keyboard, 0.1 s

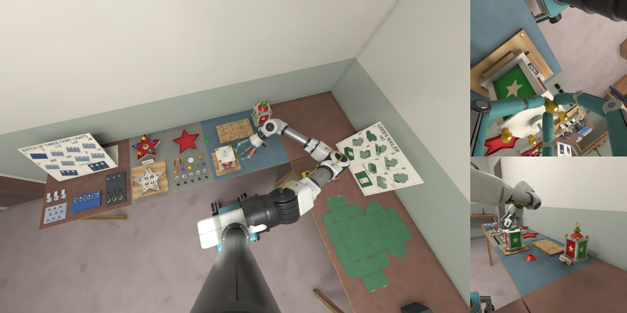R 21 948 371, -61 74 -29, -53 -65 -55, 15, tips 0 -13 199, 14 6 200, -13 6 199. Base. Camera 1142, 0 93 36, 100 1 0

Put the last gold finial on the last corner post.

> a5 f6 s1 k1 e1 x15
